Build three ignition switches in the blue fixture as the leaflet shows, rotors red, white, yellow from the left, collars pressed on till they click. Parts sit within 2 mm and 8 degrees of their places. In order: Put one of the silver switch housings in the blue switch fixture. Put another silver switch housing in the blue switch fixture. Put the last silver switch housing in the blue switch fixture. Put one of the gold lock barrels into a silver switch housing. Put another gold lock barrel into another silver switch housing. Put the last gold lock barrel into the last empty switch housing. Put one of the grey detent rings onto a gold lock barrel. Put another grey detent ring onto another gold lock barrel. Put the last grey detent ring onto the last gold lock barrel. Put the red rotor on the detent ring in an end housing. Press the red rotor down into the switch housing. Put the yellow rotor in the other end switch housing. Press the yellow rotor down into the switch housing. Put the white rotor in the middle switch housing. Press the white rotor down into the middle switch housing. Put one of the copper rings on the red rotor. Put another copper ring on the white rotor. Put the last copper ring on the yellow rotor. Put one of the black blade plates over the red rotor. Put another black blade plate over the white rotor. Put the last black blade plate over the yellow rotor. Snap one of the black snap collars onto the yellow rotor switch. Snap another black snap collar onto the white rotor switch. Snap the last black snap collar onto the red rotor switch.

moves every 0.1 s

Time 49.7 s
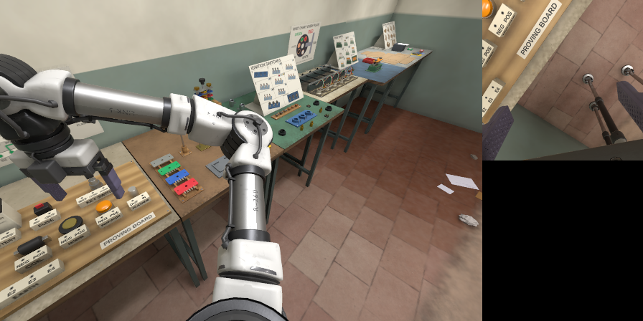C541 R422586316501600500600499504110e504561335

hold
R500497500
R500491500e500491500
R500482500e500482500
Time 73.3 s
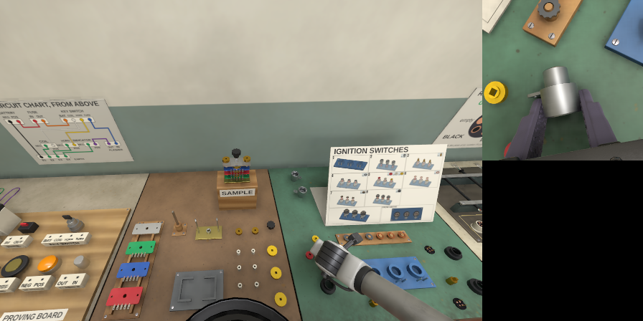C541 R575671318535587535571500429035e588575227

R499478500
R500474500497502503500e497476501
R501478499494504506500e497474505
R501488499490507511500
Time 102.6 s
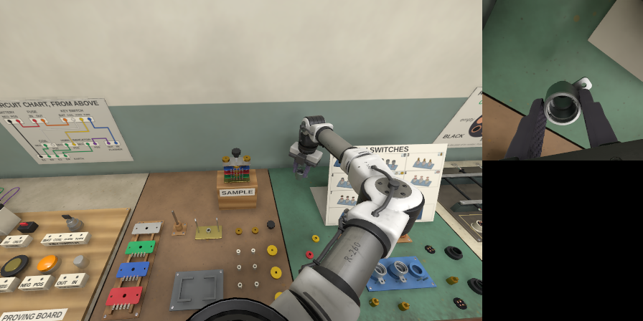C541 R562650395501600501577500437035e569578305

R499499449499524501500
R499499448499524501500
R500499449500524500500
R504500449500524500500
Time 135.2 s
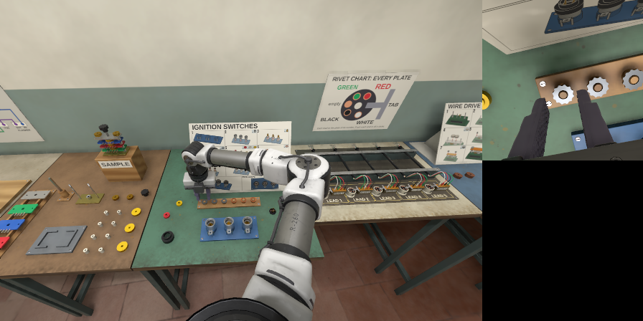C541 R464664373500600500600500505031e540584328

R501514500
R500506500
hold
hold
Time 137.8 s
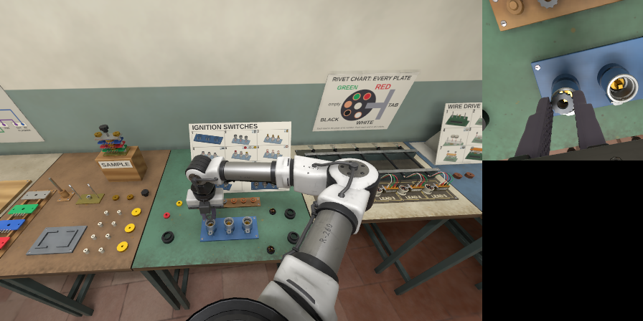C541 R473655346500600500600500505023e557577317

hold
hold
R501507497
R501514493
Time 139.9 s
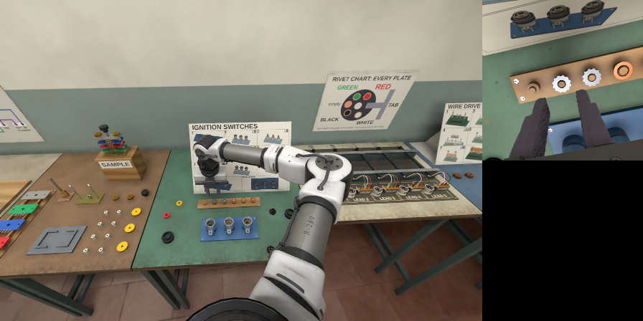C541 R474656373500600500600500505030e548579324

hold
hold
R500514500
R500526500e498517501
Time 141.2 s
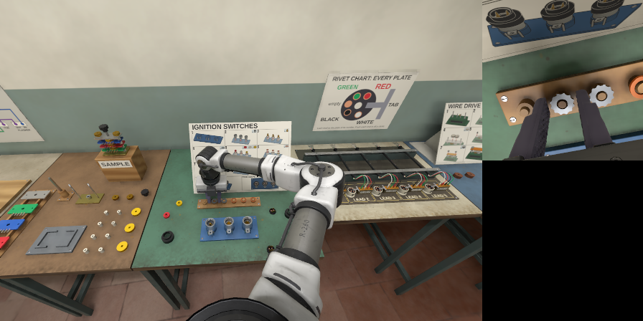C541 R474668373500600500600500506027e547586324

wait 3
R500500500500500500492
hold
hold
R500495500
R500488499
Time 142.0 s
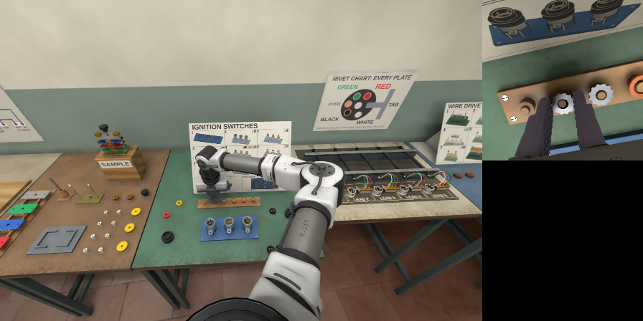C541 R474667373500600500600500506022e547586324

R503477495
R507470489
R516474476
R523484464
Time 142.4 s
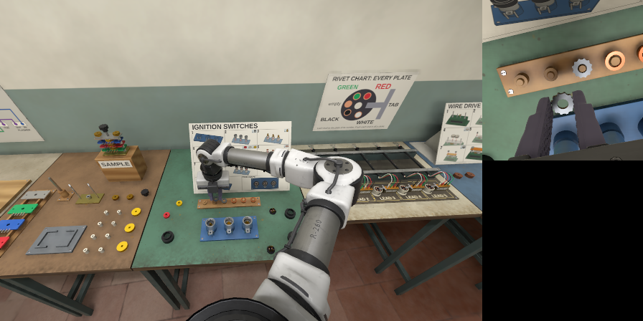C541 R478657366500600501600500506022e552579321

R528493455
R529496454499501500500
R525498460
R519499470
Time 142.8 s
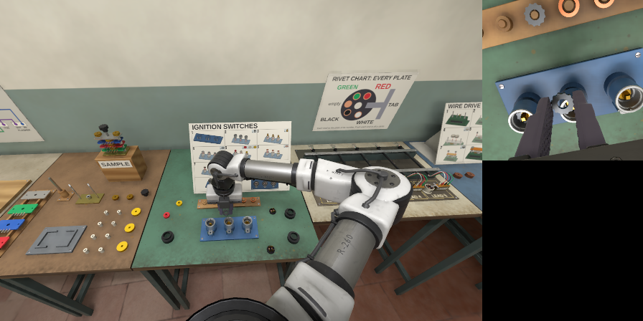C541 R489655350500600500600500505022e566576309

R510500484
R504500494
hold
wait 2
R499508497
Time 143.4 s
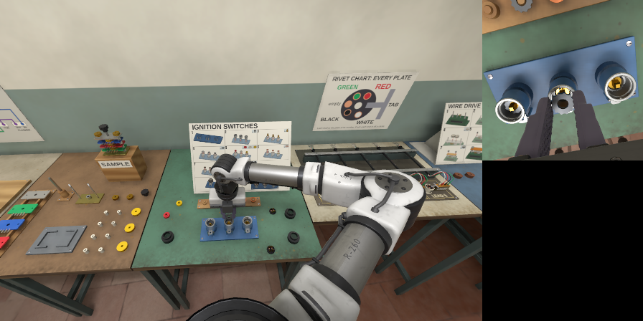C541 R490655347500600500600500505022e569575306

R499514495e501511500
R499513496
R500507499500500500511
hold
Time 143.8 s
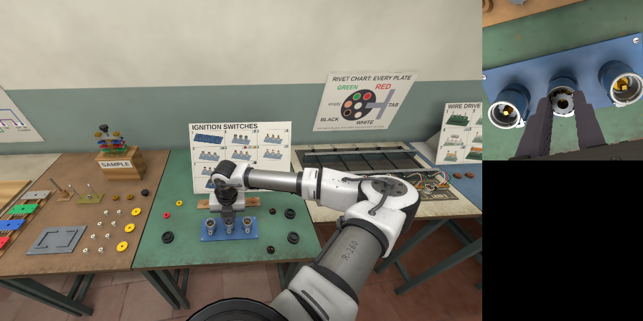C541 R490659345500600500600500505022e569578306

R500501500
hold
hold
hold
R499493506
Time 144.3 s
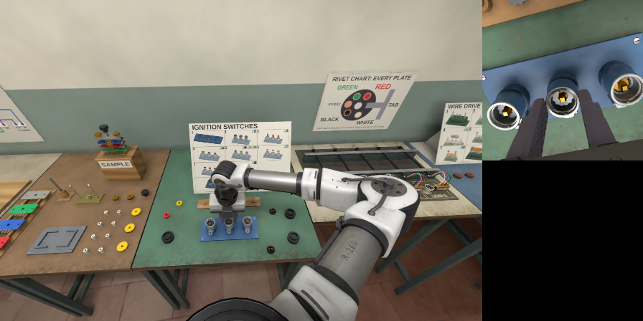C541 R490659346500600500600500505033e569579306

R497488514500500500497
R494490528
R491496538
R489499547500499500500
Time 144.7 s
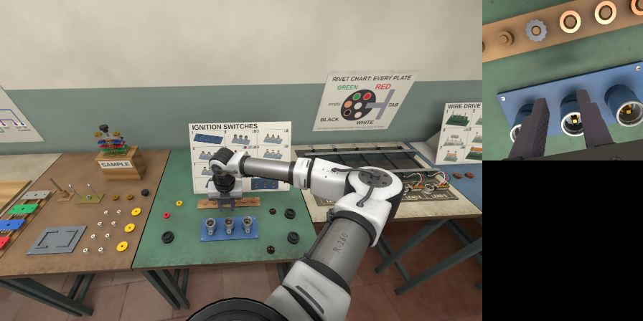C541 R488656358500600500600500505030e564577311

R488500549
R490500542
R493500530
R497500516
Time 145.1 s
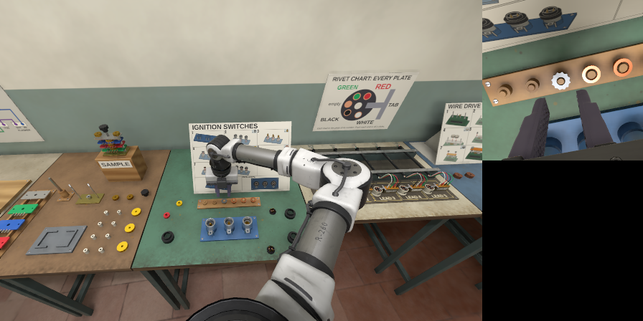C541 R484656373500600499600500506030e555579319

R499500506
hold
hold
R500513500
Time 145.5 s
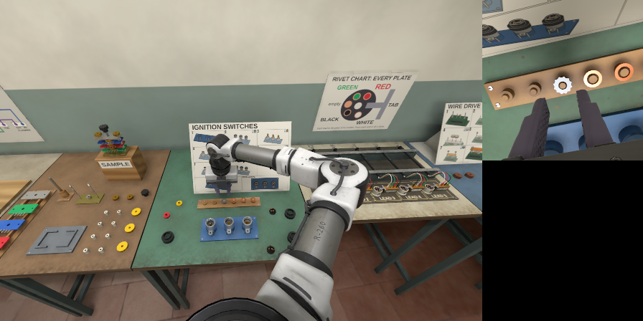C541 R484656374500600500600500506030e554579320

R500526500
R500531500
R500524500
R500514500
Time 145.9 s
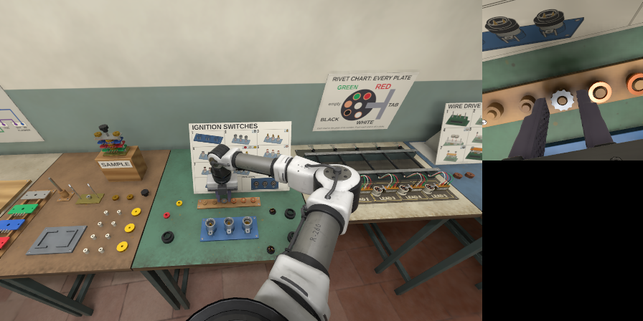C541 R484666374500600500600500506030e553584320

R500506500
hold
hold
R500500500500500500487
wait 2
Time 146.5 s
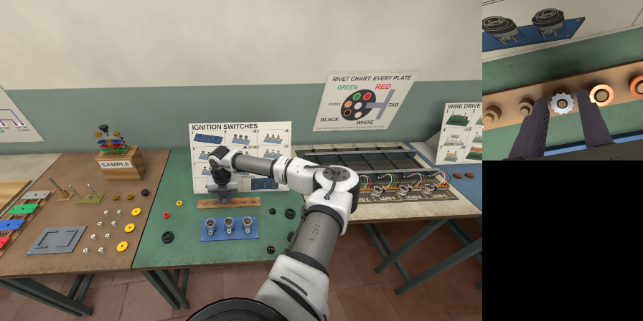C541 R484668374500600500600500506030e553585320

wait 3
R500500500500500500492
hold
hold
R500494500
R501487499
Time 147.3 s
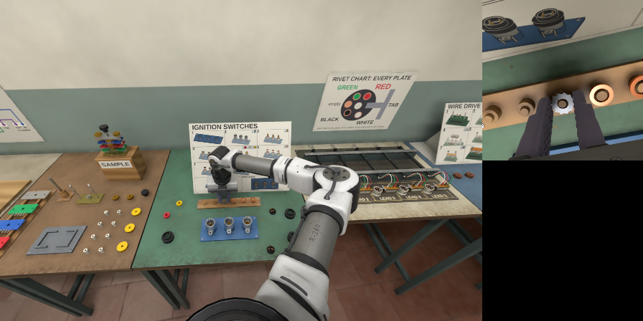C541 R484667374500600500600500506022e553585320

R505475494
R511469487
R522474475e527485478
R532486464e537491467
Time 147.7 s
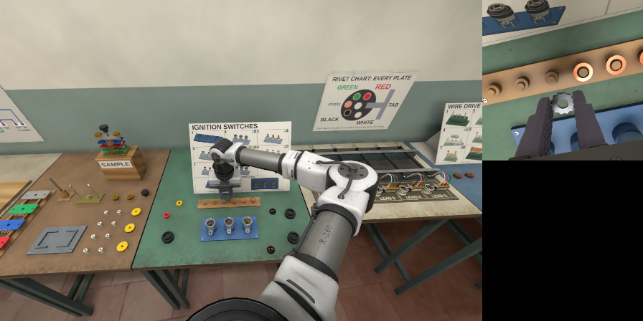C541 R487658370500600500600500506022e559579315

R539494458
R540497457
R534498462
R525499471
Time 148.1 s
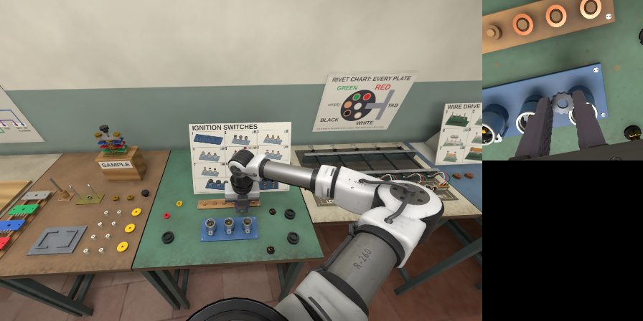C541 R503656352500600500600500506022e574576299

R514500484
hold
hold
hold
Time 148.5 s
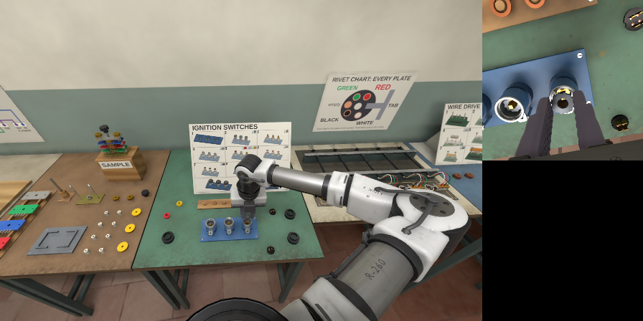C541 R507656348500600500600500506022e577575295

R500507496
R500513493
R500513494
R500507498500501500511
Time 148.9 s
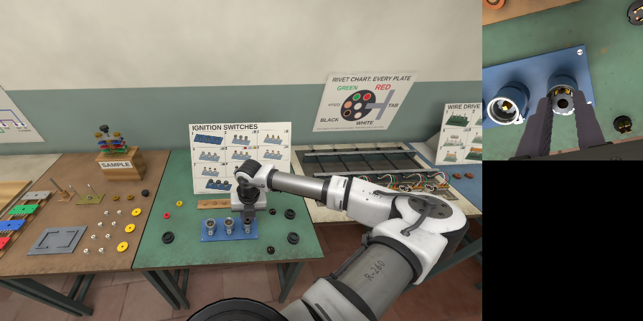C541 R507659346500600500600500506022e577577294

hold
hold
hold
hold
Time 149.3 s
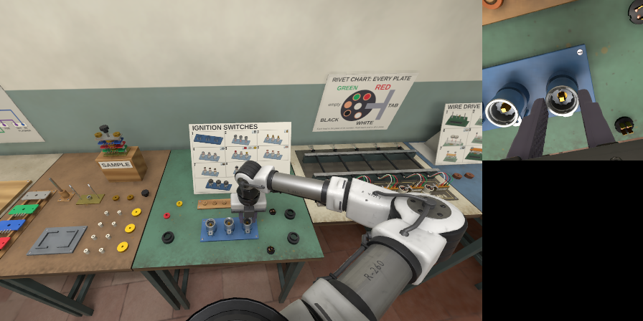C541 R507660346500600500600500505033e577577294

hold
hold
hold
R492494501500498500500
R483489502500496500486
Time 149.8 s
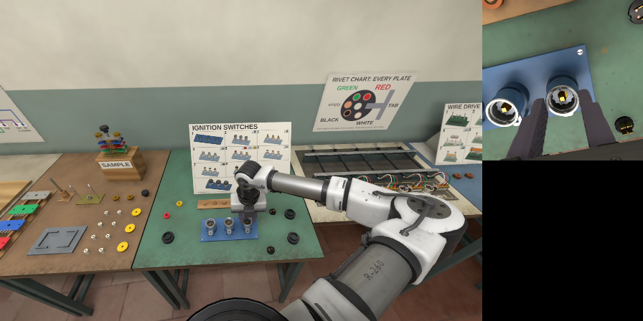C541 R506659346500600500600500505033e577577295

R467491505501494500500
R455496508500492500500
R446500509500490500500
R443500509500489500500e463508540
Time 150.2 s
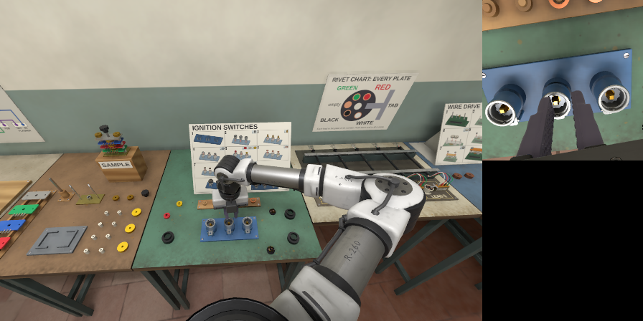C541 R490657349500600500599500516019e567577307

R442500509500489500500
R442500509500489500500
R442499510500489500500
R442500509500489501500
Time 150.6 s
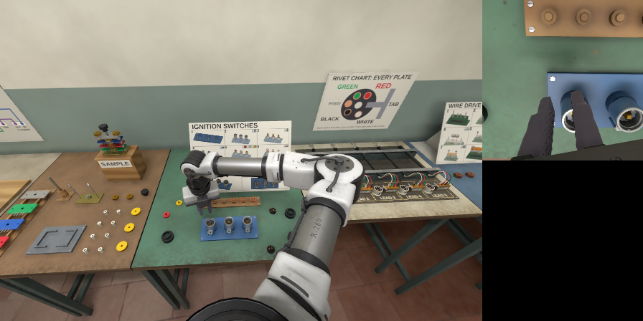C541 R469655352501600500596499530019e549578323

R442500509500489501500
R442500509501489501500
R442500509501489500500
R444499509500489500500
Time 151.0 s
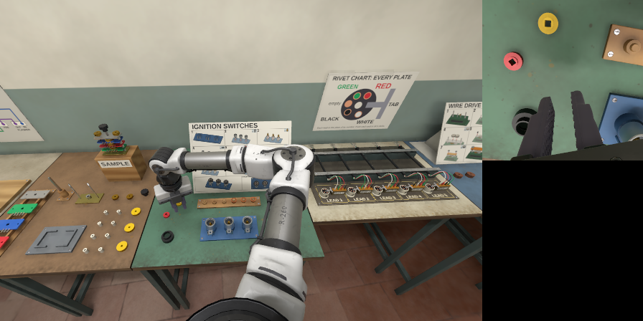C541 R443656356500600500589500546019e529580333

R453500507500491500500
R466500506500494501500
R482500503501497501500
hold
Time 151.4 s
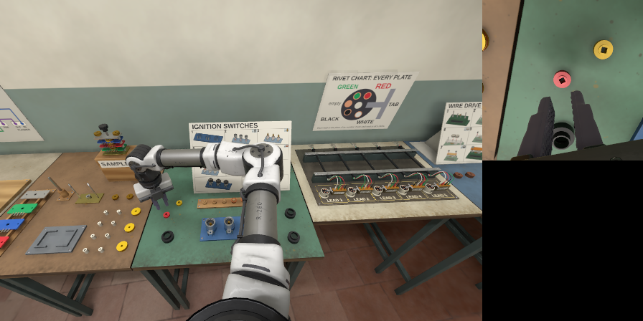C541 R429656359500600499584500554019e514581336

hold
R500500500500500500500
R500500500
R500508501
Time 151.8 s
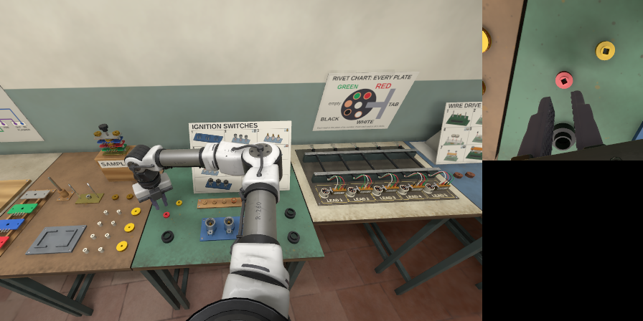C541 R428656359500600500584500554019e514581336

R501523501
R501533501
R501533501
R501525501
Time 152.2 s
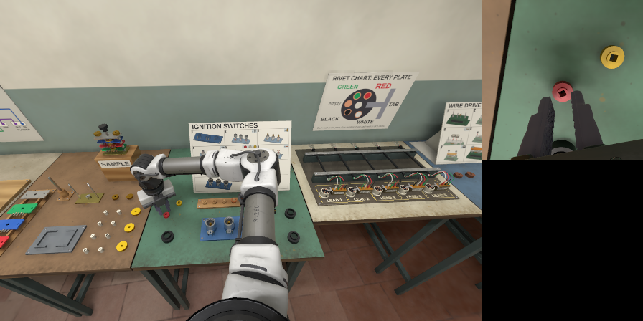C541 R428666359500600500584500554019e513586336

R501515501
R500507500
R500504500
hold
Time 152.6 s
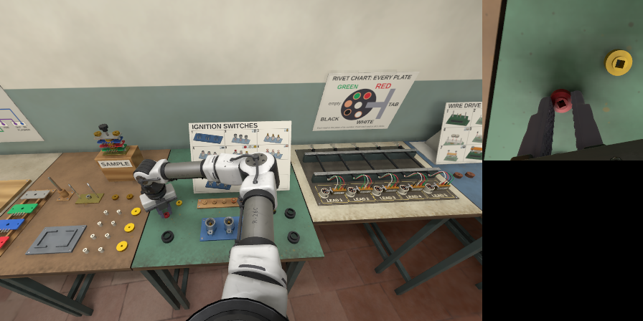C541 R428670359500600500584500554019e513588336

R500503500
R500503500500500500489
hold
hold
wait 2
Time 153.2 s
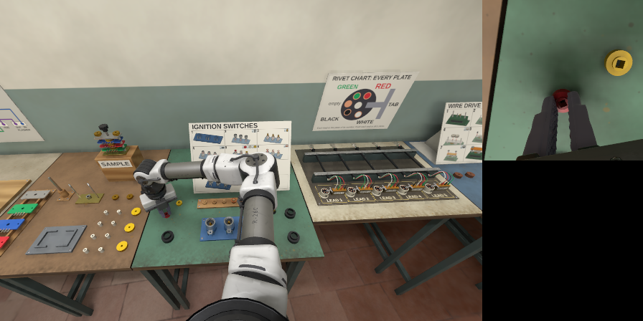C541 R428670360500600501584500554013e513588336

hold
hold
R500504500500500500495
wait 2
R500497499e502503499
R501489499e502497500
R502475499500501500500e505489500
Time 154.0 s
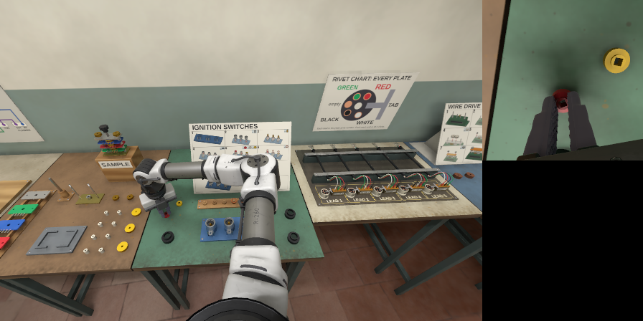C541 R429668359500600500584500554012e514589336

R507466498500503500500e509481500
R520464494500509500500e522479497
R535471490499515500500e536483493
R545482488499520500500
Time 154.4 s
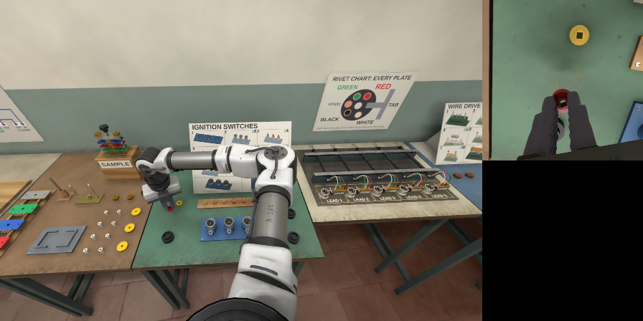C541 R436656357500600501590500544012e523581334

R549492487499523500500
R551498486500524500500
R551499485500523500500
R551499485499523500500
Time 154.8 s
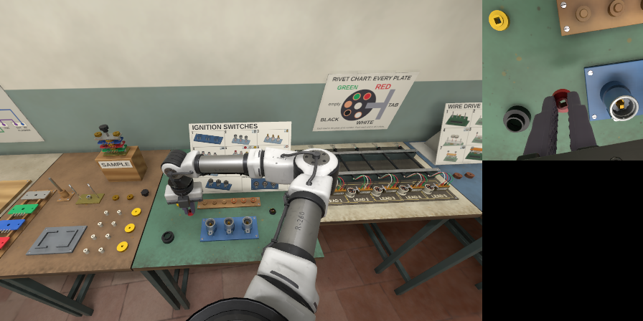C541 R456654351499600501599500513012e542579327

R549499486499522499500
R541499489499519499500
R530499491500514499500
R516499495500508500500
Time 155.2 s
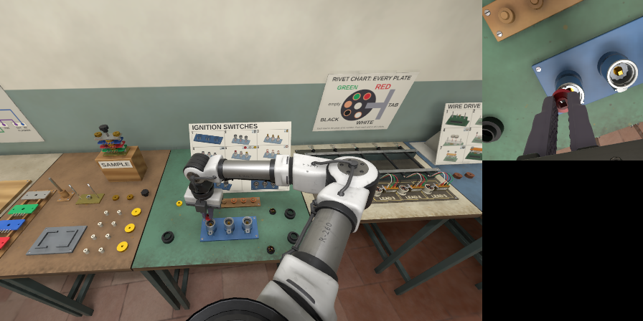C541 R472653346500600500599500487012e556577318

R506500498
hold
hold
R500504497
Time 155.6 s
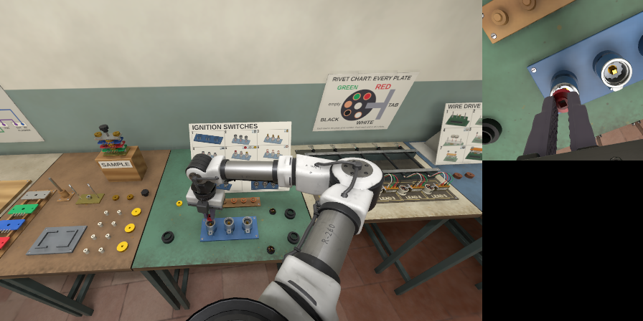C541 R474653346500600500599500484012e558576316

R500508494500501500500
R500510495
R500509498
R500508500
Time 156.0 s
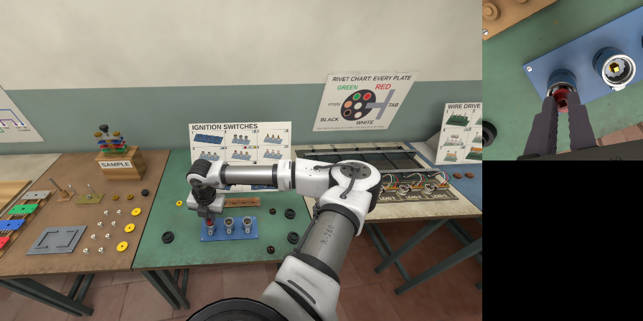C541 R474657344500600500599500483012e558578316

R500508500
R500507500
R500505500
hold
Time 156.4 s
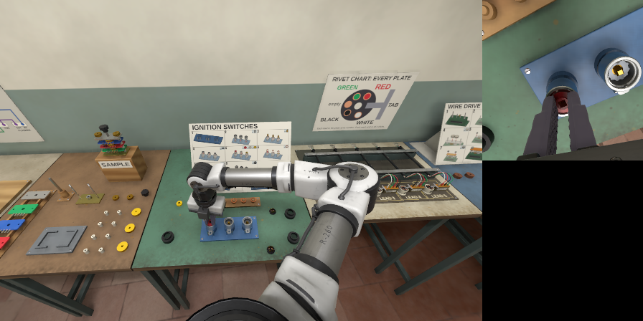C541 R474660344500600500599500483012e558579317

R500501500
hold
hold
hold
R500500500500500500510
R500500500500500500509
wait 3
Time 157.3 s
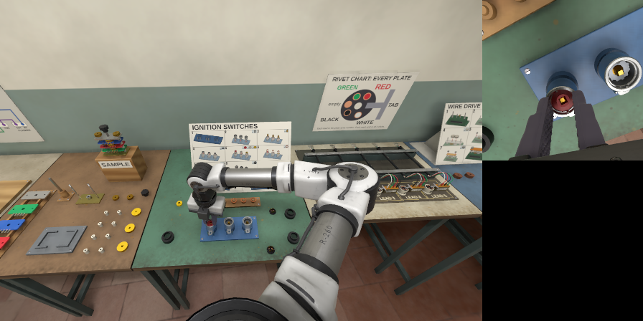C541 R474660344500600500599500483022e558580317

hold
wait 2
R495499501e496505503
R490498502e493505506
R489499502e491504507
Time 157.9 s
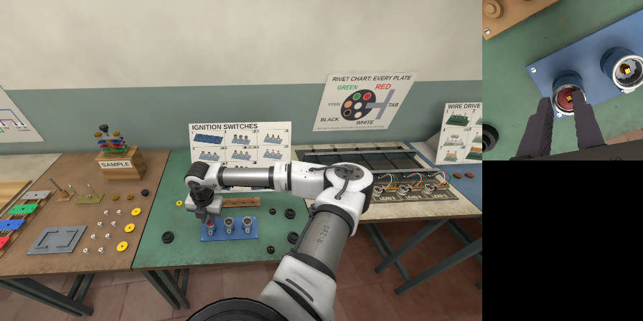C541 R471659345500600500599500483021e557581318

R492501501e493501506
R496504500
R498505500
R500506500
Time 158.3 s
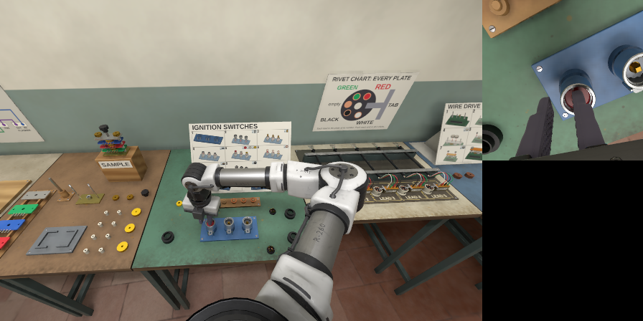C541 R470661345500600500599500483021e555582319

R500506501
hold
hold
R500498500
